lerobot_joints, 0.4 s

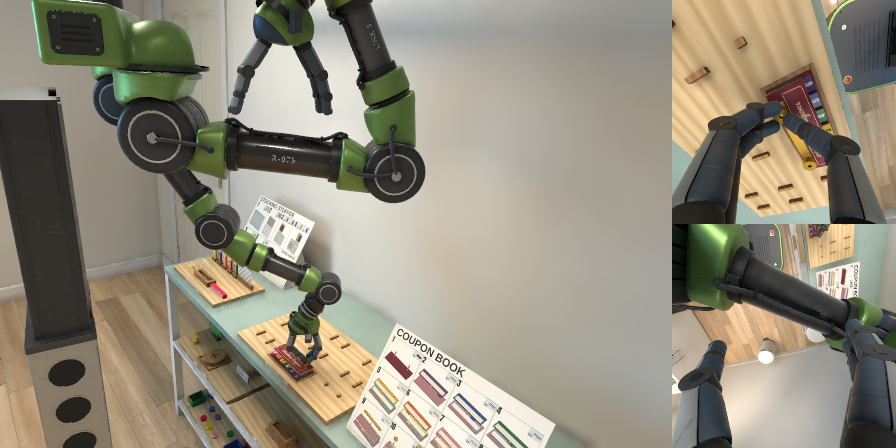R joints 29 78 129 20 115 -14, 232 -344 1628, 0 0 -100, 100 0 0, 126, tips 0 -75 146, 12 74 147, -12 74 147. L joints -32 28 40 6 -104 9, 463 -32 867, 5 -3 -100, -92 39 -6, 1, tips 0 7 142, 12 -11 146, -12 -11 146. Torso joints 828. Base. Camera -66 -999 1707, 50 79 -35, 86 -51 6
{"right_j1.pos": 28.7, "right_j2.pos": 78.1, "right_j3.pos": 129.2, "right_j4.pos": 20.0, "right_j5.pos": 114.9, "right_j6.pos": -14.0, "right_grip.pos": 100, "right_thumb_x.pos": 0.0, "right_thumb_y.pos": -74.8, "right_thumb_z.pos": 145.6, "right_index_x.pos": 11.5, "right_index_y.pos": 73.6, "right_index_z.pos": 146.7, "right_middle_x.pos": -11.5, "right_middle_y.pos": 73.6, "right_middle_z.pos": 146.7, "left_j1.pos": -32.2, "left_j2.pos": 28.0, "left_j3.pos": 40.2, "left_j4.pos": 5.9, "left_j5.pos": -104.2, "left_j6.pos": 8.8, "left_grip.pos": 1, "left_thumb_x.pos": 0.0, "left_thumb_y.pos": 7.4, "left_thumb_z.pos": 141.7, "left_index_x.pos": 11.5, "left_index_y.pos": -11.0, "left_index_z.pos": 146.0, "left_middle_x.pos": -11.5, "left_middle_y.pos": -11.2, "left_middle_z.pos": 145.5, "t1.pos": 828.3, "forward.pos": 0.0, "left.pos": 0.0, "turn_left.pos": 0.0}

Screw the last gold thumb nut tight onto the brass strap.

{"right_j1.pos": 28.6, "right_j2.pos": 78.2, "right_j3.pos": 129.1, "right_j4.pos": 19.9, "right_j5.pos": 114.8, "right_j6.pos": -13.9, "right_grip.pos": 100, "right_thumb_x.pos": 0.0, "right_thumb_y.pos": -74.8, "right_thumb_z.pos": 145.6, "right_index_x.pos": 11.5, "right_index_y.pos": 73.6, "right_index_z.pos": 146.8, "right_middle_x.pos": -11.5, "right_middle_y.pos": 73.6, "right_middle_z.pos": 146.8, "left_j1.pos": -38.2, "left_j2.pos": 24.3, "left_j3.pos": 45.6, "left_j4.pos": -25.3, "left_j5.pos": -97.4, "left_j6.pos": -41.8, "left_grip.pos": 0, "left_thumb_x.pos": 0.0, "left_thumb_y.pos": -7.9, "left_thumb_z.pos": 133.9, "left_index_x.pos": 11.5, "left_index_y.pos": 5.4, "left_index_z.pos": 138.5, "left_middle_x.pos": -11.5, "left_middle_y.pos": 4.2, "left_middle_z.pos": 138.2, "t1.pos": 827.9, "forward.pos": 0.0, "left.pos": 0.0, "turn_left.pos": 0.0}
